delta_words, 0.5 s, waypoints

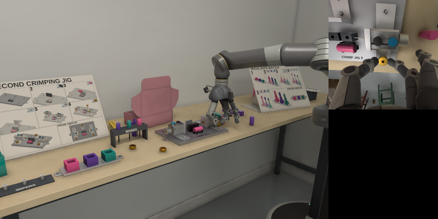R 259 378 1160, -1 100 0, 82 1 58, 22, tips 0 -25 175, 30 95 176, 0 21 177, -30 95 176. Base. Camera 1283, 0 27 96, 100 0 0

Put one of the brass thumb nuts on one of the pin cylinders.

R down 6 tipaway 0 close 15t500507497i500500500m500488496r500500500 B500500500
